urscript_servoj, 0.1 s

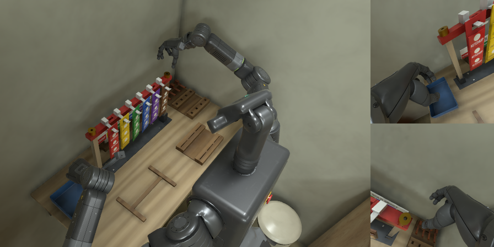R joints 76 62 -45 92 68 -76 24, 571 -382 333, 14 9 -99, 99 0 14, 59, tips 15 10 127, 24 87 128, 6 80 128, -11 40 92, -20 36 76. L joints 56 60 -49 132 46 -78 65, 452 200 215, 13 -17 -98, -99 0 -14, 31, tips 15 -23 125, 24 -70 125, 6 -70 125, -10 -40 66, -22 -39 59. Torso joints 263. Base. Camera -53 493 1127, 32 -59 -74, -80 -58 11
servoj([1.3325, 1.0845, -0.7867, 1.6102, 1.1872, -1.3300, 0.4199]) # right
rq_move(98) # right
set_thumb([0.015, 0.010, 0.127]) # right
set_index([0.024, 0.087, 0.128]) # right
set_middle([0.006, 0.080, 0.128]) # right
set_ring([-0.011, 0.040, 0.092]) # right
set_little([-0.020, 0.036, 0.076]) # right
servoj([0.9792, 1.0528, -0.8535, 2.3009, 0.7962, -1.3561, 1.1285]) # left
rq_move(172) # left
set_thumb([0.015, -0.023, 0.125]) # left
set_index([0.024, -0.070, 0.125]) # left
set_middle([0.006, -0.070, 0.125]) # left
set_ring([-0.010, -0.040, 0.066]) # left
set_little([-0.022, -0.039, 0.059]) # left
set_torso([0.263])
set_base([0.000, 0.000, 0.0000])

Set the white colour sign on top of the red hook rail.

rq_move(0) # right
set_thumb([0.015, -0.012, 0.123]) # right
set_index([0.022, 0.105, 0.125]) # right
set_middle([0.004, 0.104, 0.126]) # right
set_ring([-0.012, 0.105, 0.122]) # right
set_little([-0.029, 0.099, 0.105]) # right
servoj([0.9784, 1.0529, -0.8536, 2.3010, 0.7955, -1.3555, 1.1286]) # left
set_thumb([0.015, -0.024, 0.125]) # left
set_little([-0.021, -0.039, 0.059]) # left
